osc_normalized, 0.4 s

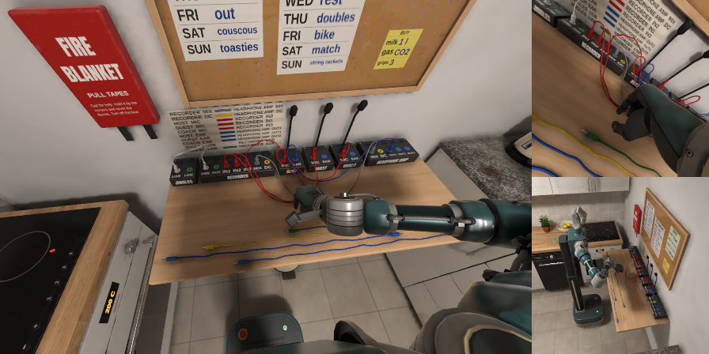R 408 -149 994, 7 11 -99, 99 10 8, 6, tips 14 32 124, 16 62 125, 7 44 74, -10 40 66, -21 39 60. Base. Head -7 52. Camera 127 -14 1536, 62 -7 -78, -12 -99 0

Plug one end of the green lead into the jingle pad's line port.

[-0.183, 0.013, -0.050, 0.091, 0.085, -0.106, 0.87, 0.000, 0.000, 0.000, 0.000, 0.000, 0.000, 0.000, 0.000, 0.000, 0.000, 0.000, 0.000, 0.000, 0.000, 0.000, 0.000, 0.000, 0.000, 0.000, 0.000]
